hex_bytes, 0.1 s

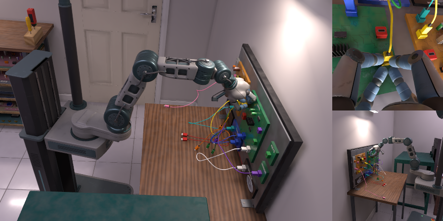R 431 721 1012, 66 69 28, 35 -62 71, 19, tips 0 -22 156, 17 0 156, 0 16 157, -13 0 154. Base. Camera 1068, 6 62 78, 100 -9 0

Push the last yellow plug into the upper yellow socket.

80D7FD7EA800800800B438007648018A180080580089580076580080C800800800
